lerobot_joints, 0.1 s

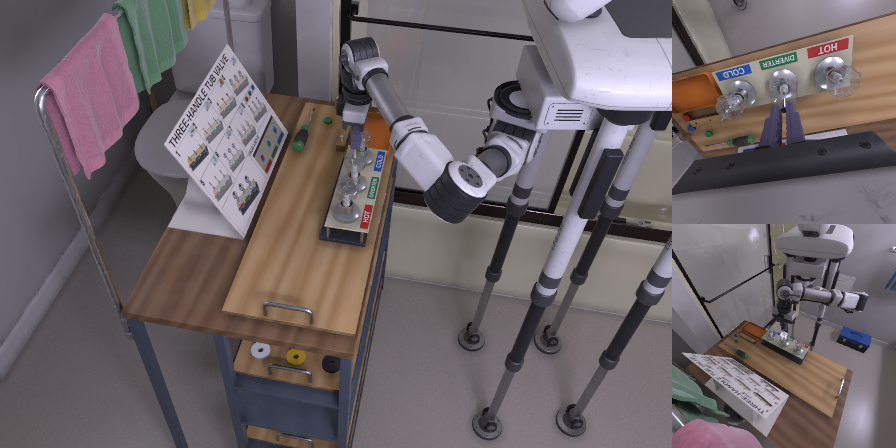R joints -62 104 65 124 64 102 125, 595 -20 203, 0 0 -100, 21 98 0, 8. Torso joints 595. Camera 663 1103 1096, -2 -69 -72, -100 1 2
{"j1.pos": -62.0, "j2.pos": 104.0, "j3.pos": 65.1, "j4.pos": 123.5, "j5.pos": 64.2, "j6.pos": 101.8, "j7.pos": 124.7, "grip.pos": 7, "t1.pos": 595.3}

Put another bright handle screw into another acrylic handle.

{"j1.pos": -62.1, "j2.pos": 103.3, "j3.pos": 66.0, "j4.pos": 124.2, "j5.pos": 65.1, "j6.pos": 101.3, "j7.pos": 124.5, "grip.pos": 5, "t1.pos": 595.3}
